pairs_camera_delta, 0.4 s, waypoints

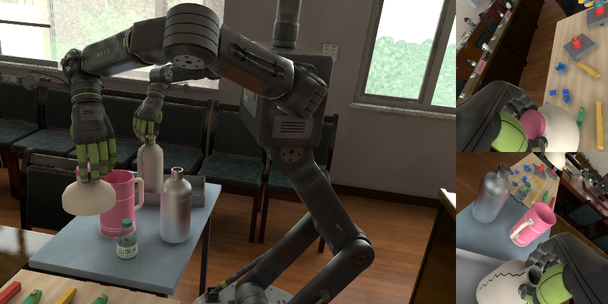R -259 -45 1313, -8 93 36, -24 33 -91, 26, tips 15 25 124, 22 65 125, 3 67 126, -13 59 122, -27 62 110. L -290 40 791, -8 93 36, -43 -36 83, 39, tips 16 -18 124, 21 -72 125, 4 -73 126, -12 -66 122, -27 -68 109. Base. Camera 670, 8 -93 -36

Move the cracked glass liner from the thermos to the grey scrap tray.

R: position x=+0 y=+0 z=+0 rotation rx=+0.1 ry=+0.0 rz=-0.1 grip=+9 thumb thumb_x=+0 thumb_y=-5 thumb_z=+0 index index_x=+0 index_y=+6 index_z=+0 middle middle_x=+0 middle_y=+6 middle_z=+0 ring ring_x=+0 ring_y=+6 ring_z=+0 little little_x=+0 little_y=+6 little_z=+0 | L: position x=+0 y=+0 z=+0 grip=-15 thumb thumb_x=+0 thumb_y=-14 thumb_z=-2 index index_x=-1 index_y=+8 index_z=-2 middle middle_x=+1 middle_y=+6 middle_z=-2 ring ring_x=+0 ring_y=+0 ring_z=+0 little little_x=+0 little_y=+0 little_z=+0 | base forward=+0 left=+0 turn_left=+0.0
